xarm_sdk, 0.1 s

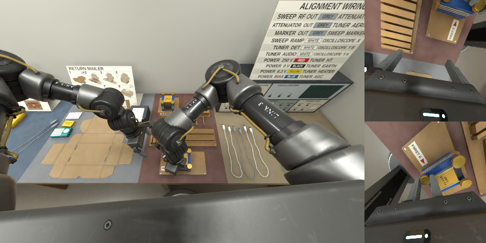R 293 10 89, 0 0 -100, 91 -42 0, 24. L 404 151 123, -2 -21 -98, -100 8 0, 110. Base. Head -4 54. Camera 123 -6 687, 58 -5 -81, -8 -100 0
right.set_servo_cartesian([293.3, 9.6, 88.7, -179.9, 0.1, 65.0])
right.set_gripper_position(182)
left.set_servo_cartesian([404.2, 151.0, 122.7, -180.0, -12.1, -94.5])
left.set_gripper_position(850)
base.move(0.0, 0.0, 0.0)
head.move(-4.4, 54.1)

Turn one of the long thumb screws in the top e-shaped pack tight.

right.set_servo_cartesian([293.6, 9.6, 88.6, -180.0, 0.0, 52.4])
right.set_gripper_position(298)
left.set_servo_cartesian([404.0, 151.2, 122.9, -180.0, -12.1, -94.5])
